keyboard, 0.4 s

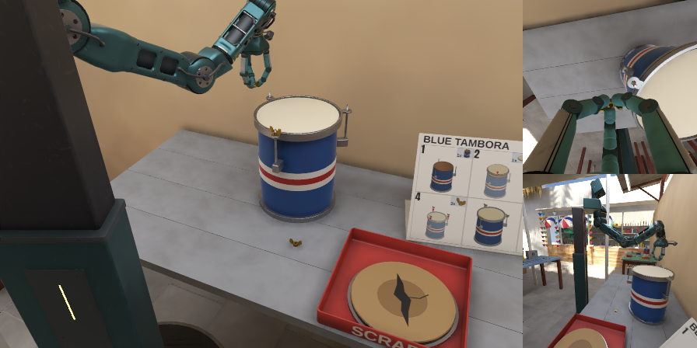R -42 479 1233, 0 100 -2, 42 -1 -91, 8, tips 0 -9 152, 11 6 152, -14 8 152. Base. Camera 831, -2 55 83, 100 4 0

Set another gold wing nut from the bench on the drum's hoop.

> d40 r11 s9 i1 e1 x8 middle 1 -1 0
